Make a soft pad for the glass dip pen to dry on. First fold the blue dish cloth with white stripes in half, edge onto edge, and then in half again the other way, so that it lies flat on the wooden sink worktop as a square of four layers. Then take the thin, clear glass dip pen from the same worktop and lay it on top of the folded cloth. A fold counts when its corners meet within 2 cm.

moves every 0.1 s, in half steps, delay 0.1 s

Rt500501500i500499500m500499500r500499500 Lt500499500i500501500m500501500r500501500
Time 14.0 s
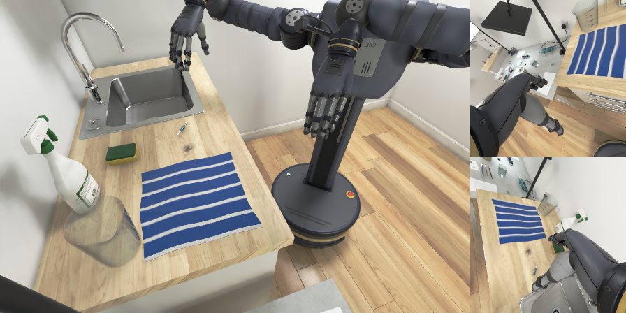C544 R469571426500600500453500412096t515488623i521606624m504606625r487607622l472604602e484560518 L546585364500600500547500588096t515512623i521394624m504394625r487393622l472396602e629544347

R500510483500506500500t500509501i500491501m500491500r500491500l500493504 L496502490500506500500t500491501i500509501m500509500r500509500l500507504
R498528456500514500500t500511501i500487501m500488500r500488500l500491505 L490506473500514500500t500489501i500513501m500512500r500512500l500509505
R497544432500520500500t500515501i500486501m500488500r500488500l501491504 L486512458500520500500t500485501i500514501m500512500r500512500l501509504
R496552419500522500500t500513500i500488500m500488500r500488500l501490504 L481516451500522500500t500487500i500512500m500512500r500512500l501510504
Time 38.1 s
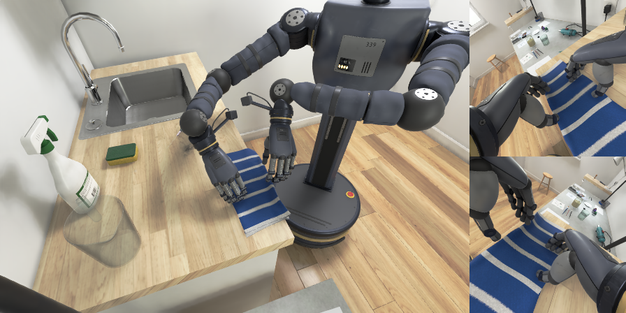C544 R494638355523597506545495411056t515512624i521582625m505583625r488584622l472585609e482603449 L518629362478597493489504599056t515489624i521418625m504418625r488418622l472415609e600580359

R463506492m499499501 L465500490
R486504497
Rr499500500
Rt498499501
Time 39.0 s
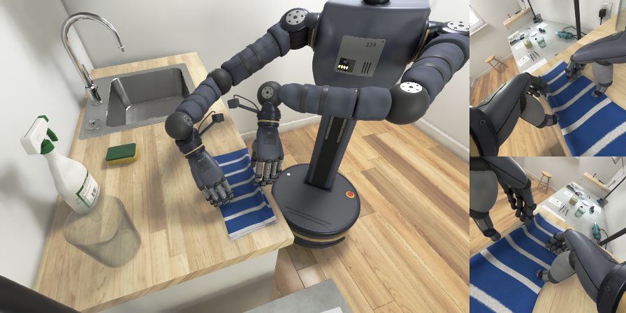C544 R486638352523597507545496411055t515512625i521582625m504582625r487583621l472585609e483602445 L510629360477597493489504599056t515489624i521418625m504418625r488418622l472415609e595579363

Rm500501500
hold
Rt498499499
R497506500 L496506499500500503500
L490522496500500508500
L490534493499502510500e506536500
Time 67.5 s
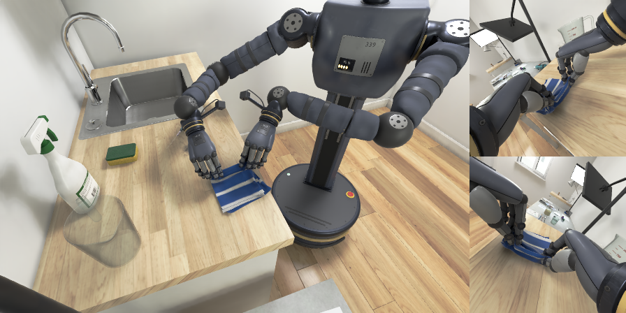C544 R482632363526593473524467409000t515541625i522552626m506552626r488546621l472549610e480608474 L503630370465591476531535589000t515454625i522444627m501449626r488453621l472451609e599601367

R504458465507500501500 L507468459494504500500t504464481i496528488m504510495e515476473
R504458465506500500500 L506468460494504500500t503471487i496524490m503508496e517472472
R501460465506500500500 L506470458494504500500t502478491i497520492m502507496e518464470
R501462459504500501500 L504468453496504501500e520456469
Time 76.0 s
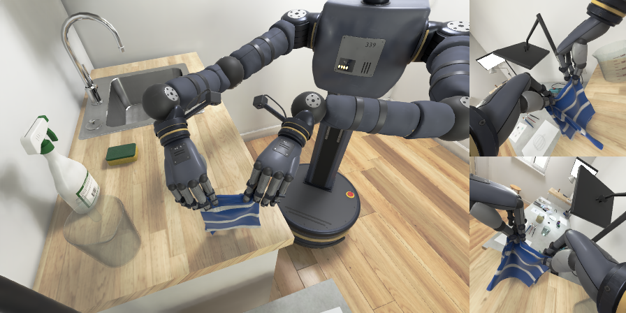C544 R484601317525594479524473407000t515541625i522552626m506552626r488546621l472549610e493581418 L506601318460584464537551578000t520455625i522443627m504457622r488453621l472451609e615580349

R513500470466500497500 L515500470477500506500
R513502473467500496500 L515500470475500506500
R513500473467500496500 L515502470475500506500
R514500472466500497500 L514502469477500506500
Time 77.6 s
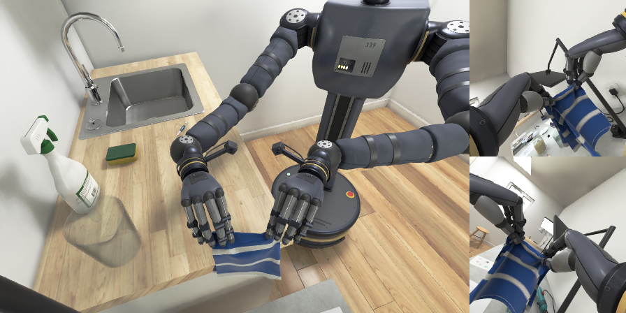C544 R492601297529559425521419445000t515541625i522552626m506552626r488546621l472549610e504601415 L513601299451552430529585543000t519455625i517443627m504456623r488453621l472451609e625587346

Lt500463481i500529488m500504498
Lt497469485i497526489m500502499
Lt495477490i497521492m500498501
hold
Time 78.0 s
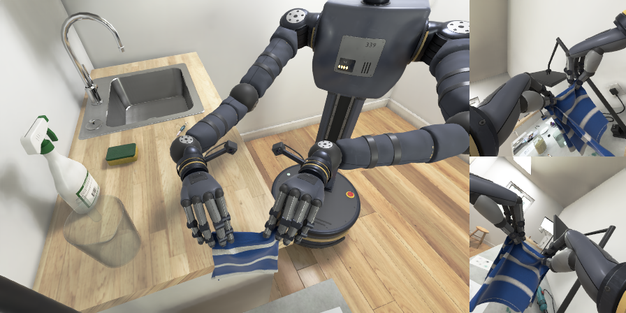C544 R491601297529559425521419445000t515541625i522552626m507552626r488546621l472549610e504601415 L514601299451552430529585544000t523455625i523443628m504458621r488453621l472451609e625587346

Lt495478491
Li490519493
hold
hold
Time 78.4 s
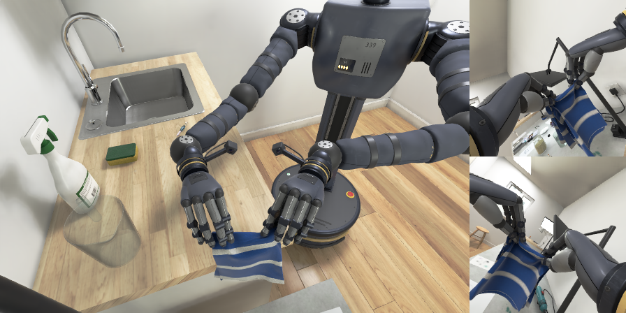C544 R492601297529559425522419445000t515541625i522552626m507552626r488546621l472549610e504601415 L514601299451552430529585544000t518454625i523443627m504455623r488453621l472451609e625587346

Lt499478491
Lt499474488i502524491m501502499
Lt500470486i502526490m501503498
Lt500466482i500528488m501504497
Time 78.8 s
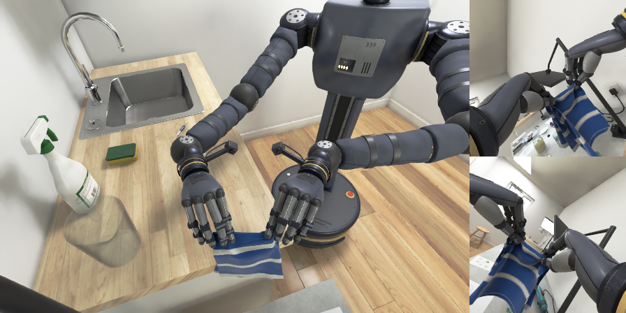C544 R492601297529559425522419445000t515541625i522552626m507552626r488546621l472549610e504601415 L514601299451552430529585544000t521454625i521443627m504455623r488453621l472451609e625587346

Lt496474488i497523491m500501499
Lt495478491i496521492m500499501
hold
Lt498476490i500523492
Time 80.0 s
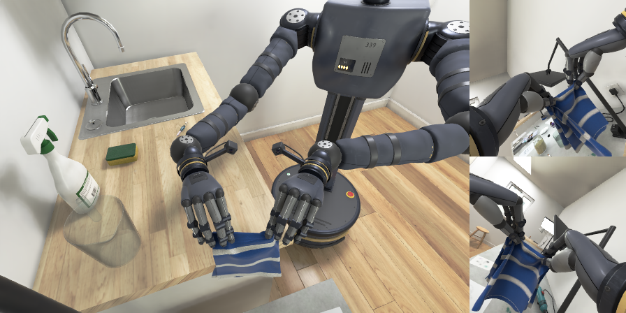C544 R492601297529559425522419445000t515541625i522552626m507552626r488546621l472549610e504601415 L514601299451552430529585544000t521455625i518443627m505457622r488453621l472451609e625587346

Lt498469485i501525490m500501500
Lt498465482i500528488m500502499
Lt496471487i497525490m500501500
Lt494478491i497522492m500498501
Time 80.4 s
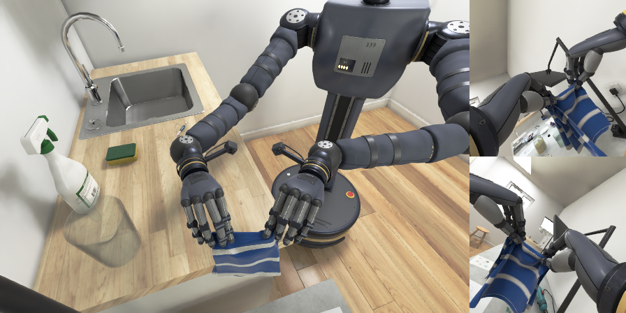C544 R491601297529559425522419445000t515541625i522552626m507552626r488546621l472549610e504601415 L514601299451552430529585544000t523454625i522442628m505458622r488453621l472451609e625587346

hold
hold
Lt496475489i500523491m500501500
Lt498471486i500525490m500502499
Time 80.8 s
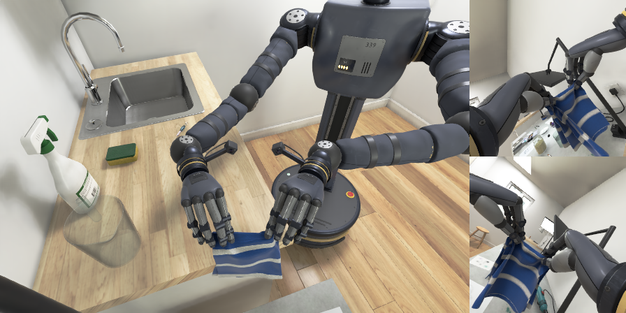C544 R492601297529559425522419445000t515541625i522552626m507552626r488546621l472549610e504601415 L514601299451552430529585544000t521454625i519442627m505456623r488453621l472451609e625587346

Lt498467483i500528488m500503498
Lt498465482i498529488
Lt495473487i497525490m500499500
Lt495478491i498522492m500497502
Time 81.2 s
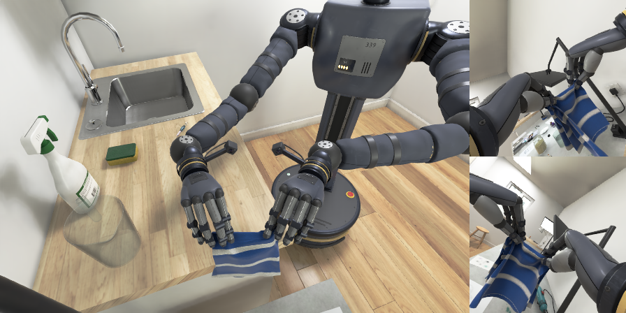C544 R491601297529559425522419445000t515541625i522552626m507552626r488546621l472549610e504601415 L514601299451552430529585544000t523454625i522443628m505459621r488453621l472451609e625587346

hold
hold
Li493519493
hold
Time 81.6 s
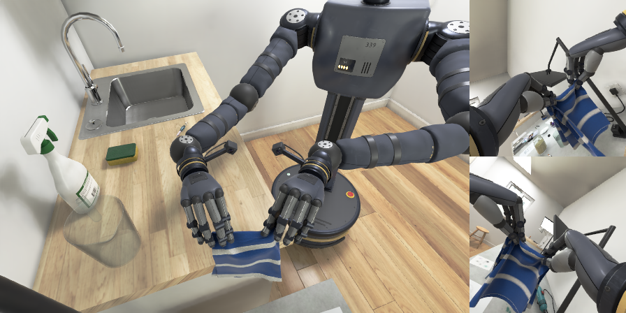C544 R491601297529559425522419445000t515541625i522552626m507552626r488546621l472549610e504601415 L514601299451552430529585544000t522456626i527445627m505456623r488453621l472451609e625587346

Li494519493
Lt498474489i497522492m500501500
Lt499470486i498524490m500502499
Lt499467484i496525489m500503498
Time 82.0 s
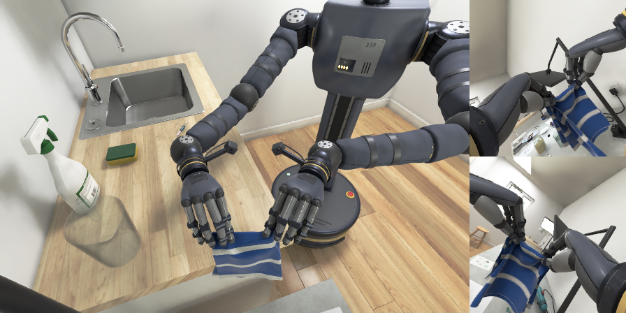C544 R492601297529559425522419445000t515541625i522552626m507552626r488546621l472549610e504601415 L514601299451552430529585544000t521456625i525444627m505456623r488453621l472451609e625587346

Lt497475490i495520492m500500499
Lt498477490
Lt498474489i496522492m500501500
Lt496477491i492519493
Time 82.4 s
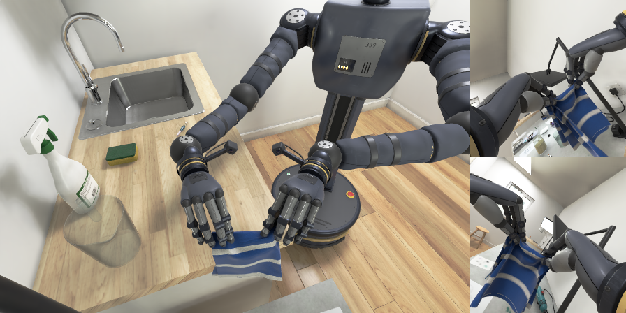C544 R491601297529559425521419445000t515541625i522552626m507552626r488546621l472549610e504601415 L514601299451552430529585544000t522455625i528444627m505456622r488453621l472451609e625587346

Li494520492
Lt499475489i500523491
Lt499470486i501525490m500502499
Lt499467483i500528488m500503498
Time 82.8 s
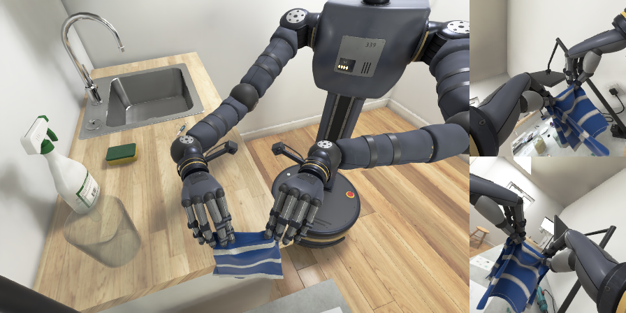C544 R492601297529559425522419445000t515541625i522552626m507552626r488546621l472549610e504601415 L514601299451552430529585544000t521454625i521443628m504456623r488453621l472451609e625587346

Lt497471486i496525490m500502499
Lt495478491i496521492m500499501
hold
hold
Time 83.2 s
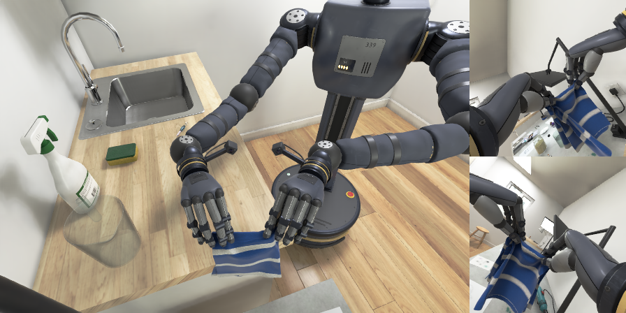C544 R492601297529559425522419445000t515541625i522552626m507552626r488546621l472549610e504601415 L514601299451552430529585544000t521455625i522443627m504457622r488453621l472451609e625587346

hold
hold
hold
hold
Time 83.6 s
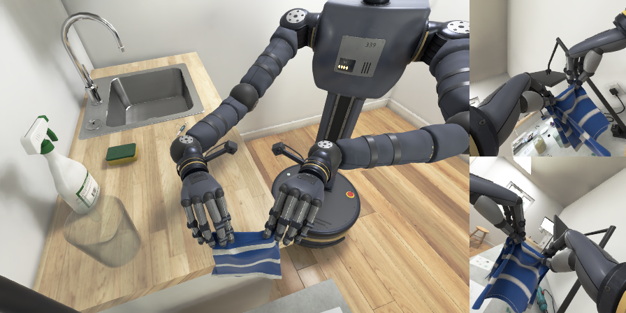C544 R492601297529559425522419445000t515541625i522552626m507552626r488546621l472549610e504601415 L514601299451552430529585544000t521454625i522443628m504457623r488453621l472451609e625587346

hold
hold
hold
hold
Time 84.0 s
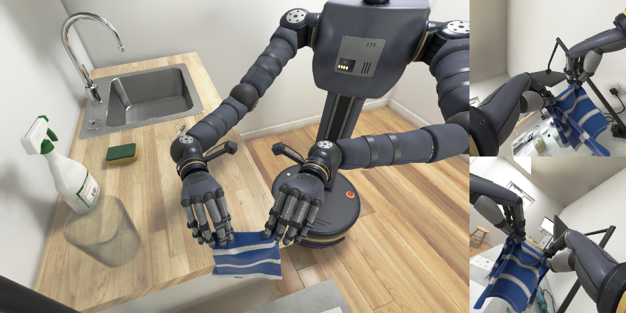C544 R492601297529559425522419445000t515541625i522552626m507552626r488546621l472549610e504601415 L514601299451552430529585544000t521454625i522443628m504457623r488453621l472451609e625587346

hold
hold
hold
hold
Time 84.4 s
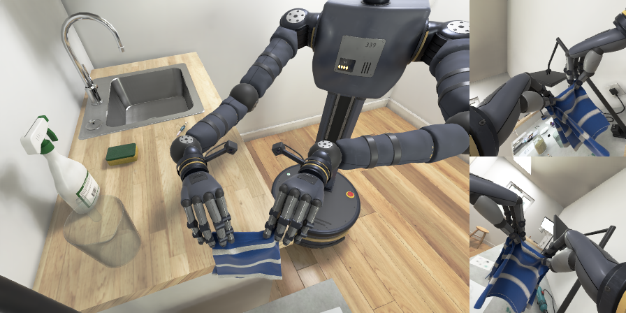C544 R492601297529559425522419445000t515541625i522552626m507552626r488546621l472549610e504601415 L514601299451552430529585544000t521454625i522443628m504457623r488453621l472451609e625587346

hold
R500500500 L503498494511504497500
L503496489523510491500
R501498499 L503494486525512489500t497474488i497523491m500500499
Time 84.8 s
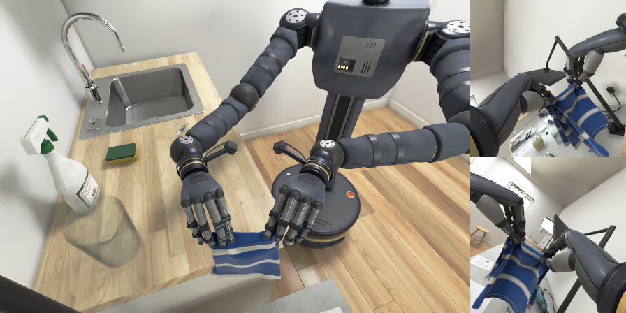C544 R491601297529559425522419445000t515541625i522552626m507552626r488546621l472549610e504601415 L514601298451557435532582548000t521454625i522443628m504457623r488453621l472451609e626586345

R501500499 L503496486527512487500t498470486i497526490m500502499
R501500499 L501496487528512489500t498466482i495528488m501503498
R501500499 L501496487527512490500t499462479i493529487e507456493
R501500499 L501496487527512490500t501459476i494531485m501504497
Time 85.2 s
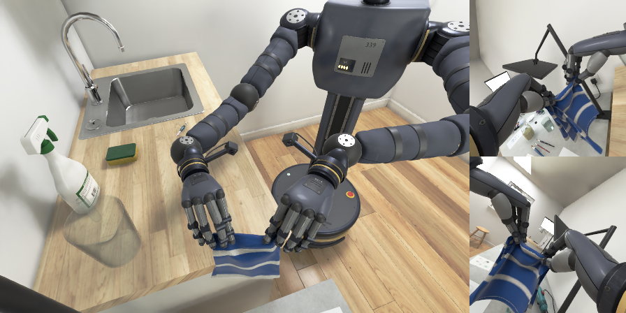C544 R492601297529559425522419445000t515541625i522552626m507552626r488546621l472549610e505601415 L514601296451573453543567560000t520454625i523443627m505457623r488453621l472451609e628580343

L503496486528512489500t501457474i495532484m500506496
R501500499 L503498486527514487500
L501498487525514489500i494533484
R500500500 L501498487527512490500
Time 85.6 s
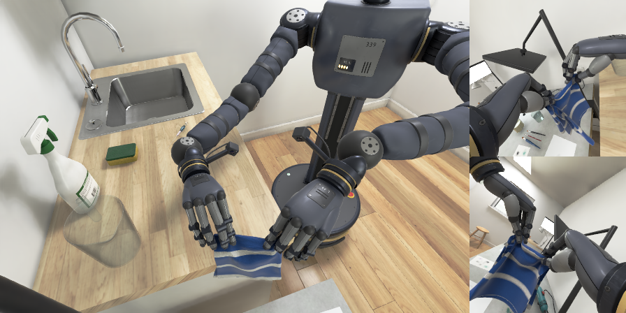C544 R492601296529559425521419445000t515541625i522552626m507552626r488546621l472549610e505601414 L514601294454585474555550567000t520453625i522442628m504457622r488453621l472451609e628570343

R500500500 L501498487525510489500t502459475
L501498493516506493500m501504498
hold
hold
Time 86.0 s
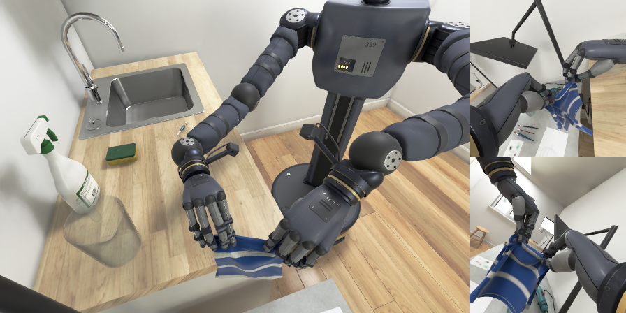C544 R492601296529559425521419445000t515541625i522552626m507552626r488546621l472549610e505600414 L514601292458590489562537569000t520452625i523442628m504458622r488453621l472451609e624565344

hold
hold
hold
hold
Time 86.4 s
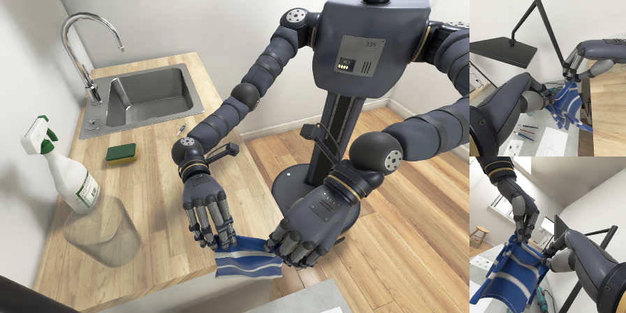C544 R492601296529559425521419445000t515541625i522552626m507552626r488546621l472549610e505600414 L514601292458590489562537570000t519452624i523442628m504458622r488453621l472451609e624565344

hold
hold
hold
hold
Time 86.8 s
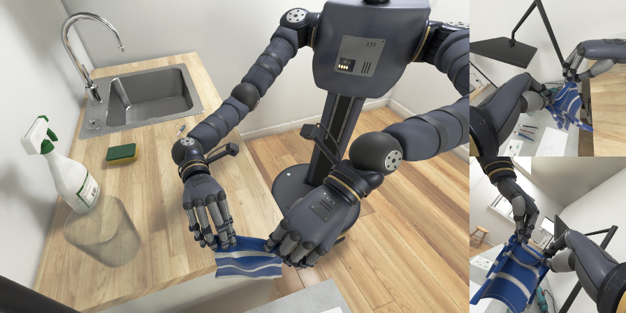C544 R492601296529559425521419445000t515541625i522552626m507552626r488546621l472549610e505600414 L514601292458590489562537570000t519452624i523442628m504458622r488453621l472451609e624565344

hold
hold
hold
hold
hold
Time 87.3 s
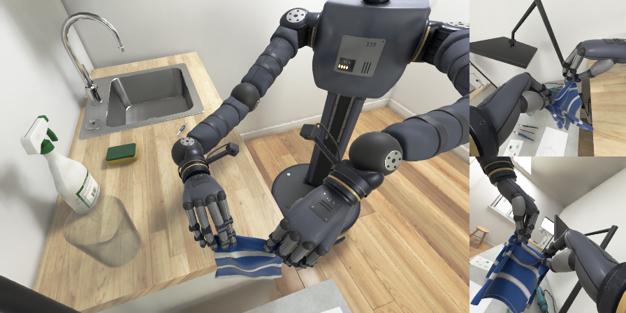C544 R492601296529559425521419445000t515541625i522552626m507552626r488546621l472549610e505600414 L514601292458590489562537570000t519452624i523442628m504458622r488453621l472451609e624565344

hold
hold
hold
hold
hold
hold
hold
hold
hold
hold
hold
L501500499
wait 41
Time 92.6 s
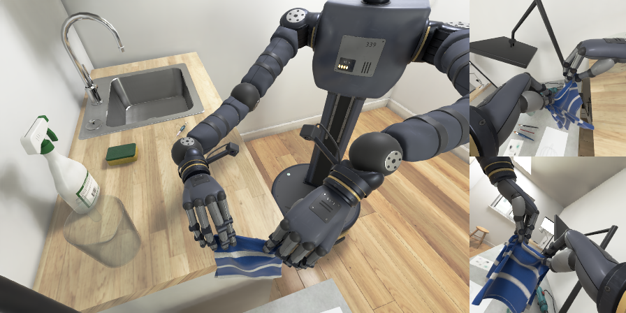C544 R492601296529559425521419445000t515541625i522552626m507552626r488546621l472549610e505600414 L514601292458590489562537570000t519451624i523440628m504457622r488453621l472451609e624565344

hold
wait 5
R504500490500512500500 L506498489
R510500479500526500500 L508500477
R513504476500530500500e501532516 L510504476
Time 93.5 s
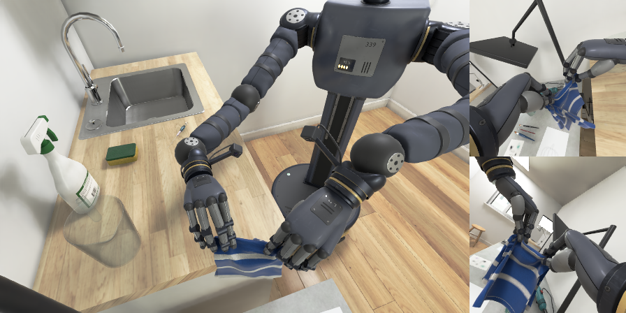C544 R493601294524559423518420443000t515541625i522552626m507552626r488546621l472549610e506602415 L515601290458590489561537570000t519451624i523440628m504457622r488453621l472451609e624565344

R511508480500528500500 L508508477e497504503
R506526489500516500500 L504524487t502463478i495534485m501504497e494510500
R501542496 L501544496t501469484i495530488m501502499e500520500
R500556500 L501556499t499476489i496526490m501500500e499526499
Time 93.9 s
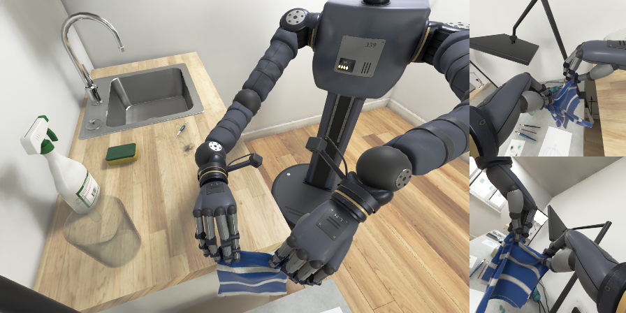C544 R494605291512560421509420441000t515541625i522552626m507552626r488546621l472549610e507608417 L516605287458590489562537570000t519451624i523441628m504457622r488453621l472451609e623567344

R500558503e510518499 L499558501t499481492i496523492m500499500e496526501
R493548513500498500500e510520507 L494546514499498501500t499477489i496525490m500501499
R486530525503496500500 L489530528497494500500t498481492i498524492m500499500
R482518535504496499500 L487520538497490500500t499477489i502526490m500501499
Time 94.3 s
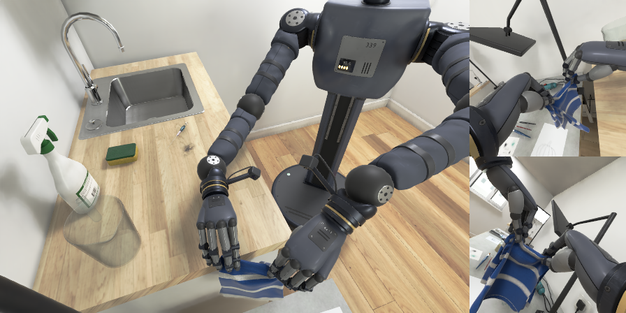C544 R494617292513560421509420441000t515541625i522552626m507552626r488546621l472549610e510612417 L515616289458590488561538570000t519451624i518440628m504456623r488453621l472451609e623572345

R479510538504496499500 L485512544496490501500t499478490i501526491m500501500
R480508537506494500500 L485510541496490501500t498481492i500524492m500499500
R482508535506494500500 L485510538497490503500m500499500
R480508534504494501500 L485510541497490503500t498476489i500526490m500500499
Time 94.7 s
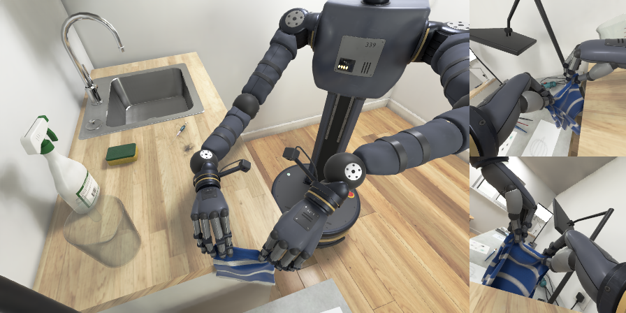C544 R490620300516563424511422438000t515541625i522552626m507552626r488546621l472549610e506615423 L511619298458589483555540573000t520452625i520441628m504457623r488453621l472451609e622574345

R480508537504494499500 L483510542496490501500t499472486i499528489m500502499
R482506535504494499500 L483508540496492501500t497479491i499524492m500500501
R483508531504494499500 L486506537499492501500i498523492e487504507
R490504518503496500500 L493506521
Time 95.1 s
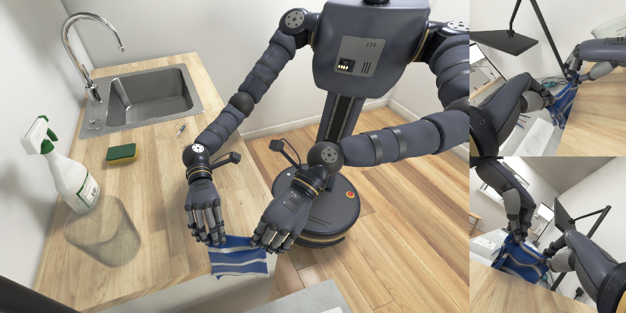C544 R486622308520565427513424436000t515541625i522552626m507552626r488546621l472549610e502617429 L508621306458588477549543576000t519453625i518441628m504457623r488453621l472451609e620578346

R496500507 L500502506t498475489i499525491m500501500
Lt496479491i490519493m500501499
hold
Lt499479491i496521492
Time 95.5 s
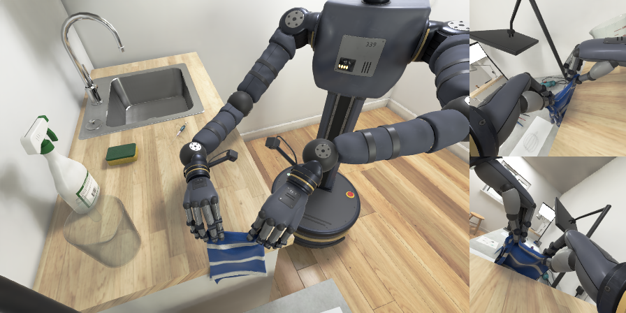C544 R485622309520566427514425436000t515541625i522552626m507552626r488546621l472549610e501617430 L507622308458588477548543577000t518453625i522442627m504455623r488453621l472451609e619578347

Lt500475489i498524491m501502499
Lt499470486i496526490m501503498
Lt497477491i492519493m500500499
Lt499476490i495521492m500502499
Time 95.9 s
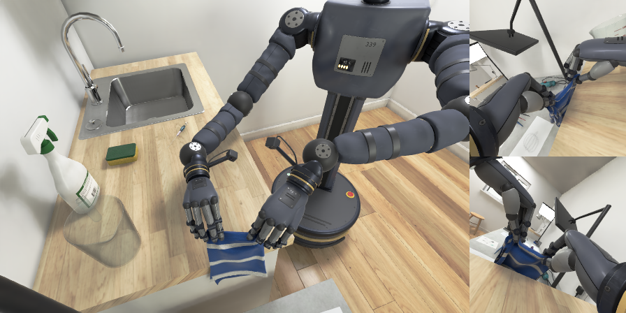C544 R485622309520566427514425436000t515541625i522552626m507552626r488546621l472549610e501617430 L507622308458588477548543577000t519454625i524443627m504455623r488453621l472451609e619578347

Lt499472487i496524491
Lt501468484i498527489m501504498
Lt501464481i500530487m501505497
Lt499466482i497528488m500503498
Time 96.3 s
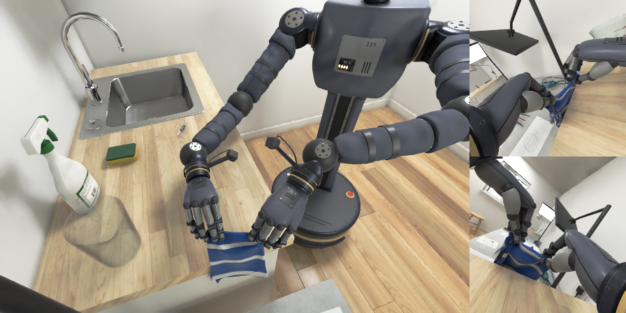C544 R485622309520566427514425436000t515541625i522552626m507552626r488546621l472549610e501617430 L507622308458588477548543577000t521454625i522443628m505457622r488453621l472451609e619578347

Lt497474488i497524491m499500500
Lt496479491i497522492m500498501
Lt497477490
Lt497474488i498524491m501500500
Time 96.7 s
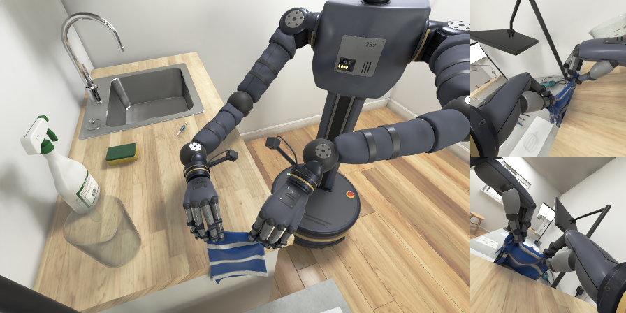C544 R485622309520566427514425436000t515541625i522552626m507552626r488546621l472549610e501617430 L507622308458588477548543577000t521454625i522443627m504457622r488453621l472451609e619578347

Lt497475489i497523491
Lt496478491i498521492m499500500
Lt498473488i499523491m500501499
Lt499469486i499526490m500502499
Lt500465483i499528489m500502499
Lt499462479i496530487m500504498
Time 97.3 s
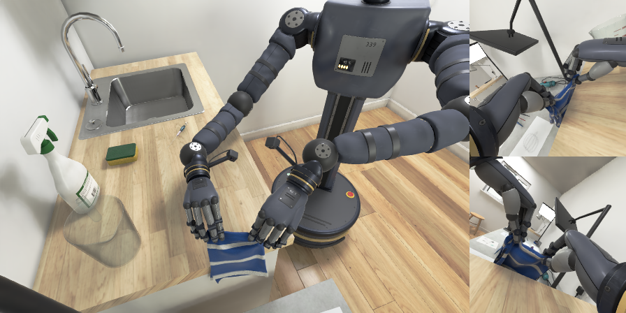C544 R485622309520566427514425436000t515541625i522552626m507552626r488546621l472549610e501617430 L507622308458588477548543577000t521455625i522443627m505457622r488453621l472451609e619578347

Lt498469485i496526490m500501500
Lt496476490i497522492m500498501
Lt497473488i497524491m500498501
Lt499469484i499526489m500501499
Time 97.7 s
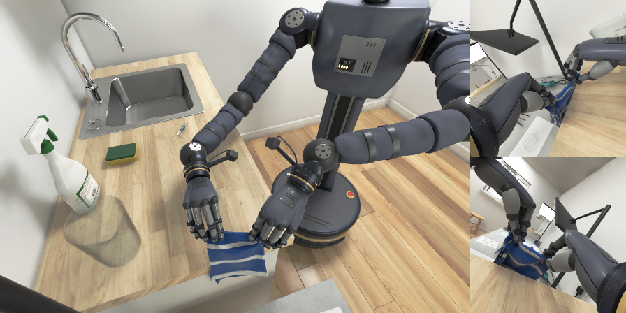C544 R485622309520566427514425436000t515541625i522552626m507552626r488546621l472549610e501617430 L507622308458588477548543577000t520454625i520443627m504458622r488453621l472451609e619578347

Lt501465482i500529488m501502499
Lt501463479i499531486m501503498
Lt501459476i497533485m501504498
Lt499463479i496530486m500503498
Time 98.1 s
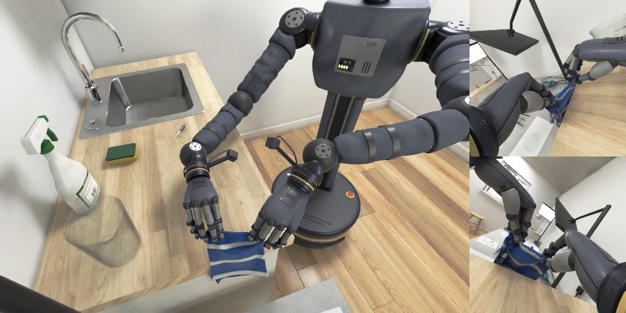C544 R485622309520566427514425436000t515541625i522552626m507552626r488546621l472549610e501617430 L507622308458588477548543577000t521454625i522442628m505457622r488453621l472451609e619578347

Lt500460477i496532485m499504497
Lt500458475i495533484
Lt498466482i496529488m500502499
Lt497473487i497525490m500498501
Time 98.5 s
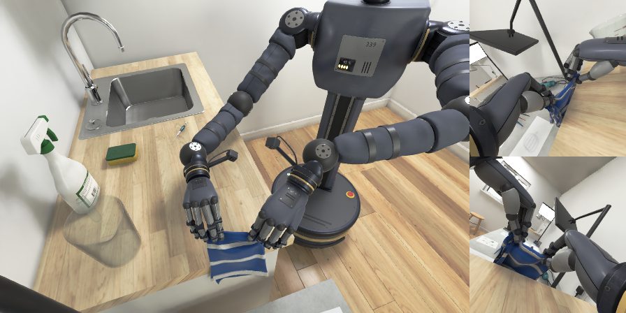C544 R485622309520566427514425436000t515541625i522552626m507552626r488546621l472549610e501617430 L507622308458588477548543577000t522453625i523442628m504459621r488453621l472451609e619578347

Lt498469485i496528489m500499501
Lt499464481i497529487m500502499
Lt500461478i497531486
Lt500460477i496532485m500503498
